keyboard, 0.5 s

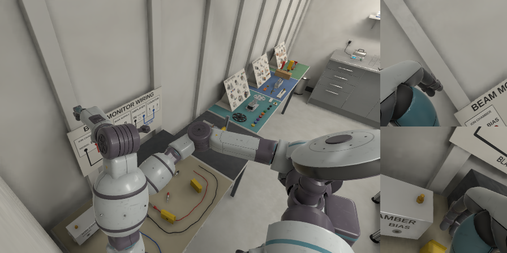R -277 1023 537, -1 100 0, -52 -1 86, 52, tips 21 22 153, 30 94 154, 6 94 154. L -292 503 541, -39 85 36, 63 53 -57, 119, tips 21 14 152, 30 -130 154, 6 -130 154. Base. Camera 1113, 5 64 77, 100 -9 0

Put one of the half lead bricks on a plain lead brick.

R> d2 f32 w5 x20 thumb 0 12 0 index 0 -12 0 middle 0 -12 0
